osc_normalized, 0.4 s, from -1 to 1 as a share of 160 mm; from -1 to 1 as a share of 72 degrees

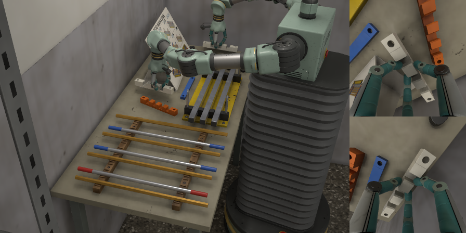R 555 -444 32, 0 0 -100, 16 -99 0, 27, tips 0 -23 147, 19 12 146, -17 11 147. L 632 124 52, 0 0 -100, 0 100 0, 27, tips 0 23 146, 17 -11 147, -18 -11 146. Base. Camera -200 1649 1119, 36 -73 -58, -90 -44 0

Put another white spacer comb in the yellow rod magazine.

[-0.111, 0.275, 0.213, 0.000, 0.000, 0.000, 0.83, 0.000, 0.000, 0.000, 0.000, 0.000, 0.000, 0.000, 0.000, 0.000, -0.181, 0.340, 0.184, -0.002, -0.001, -0.396, 0.82, 0.000, 0.000, 0.000, 0.000, 0.000, 0.000, 0.000, 0.000, 0.000, 0.000, 0.000, 0.000]
